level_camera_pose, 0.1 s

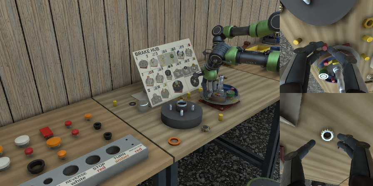R 441 558 1450, 0 100 0, 39 0 92, 57, tips 0 -38 145, 12 36 147, -12 36 146. L 302 534 1082, 0 100 1, -26 -1 97, 4, tips 0 10 145, 12 -15 147, -12 -7 146. Base. Camera 618, -2 43 90, 100 5 0
R610640612500600500539500592057t500500500i500500500m500500500 L575633521500600501474499597004t500500500i500500500m500500500 B500500500

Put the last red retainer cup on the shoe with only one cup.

R610640613500600500539500592058i500501499 L578620533500600501494499600000t500494497i500508497m500501500
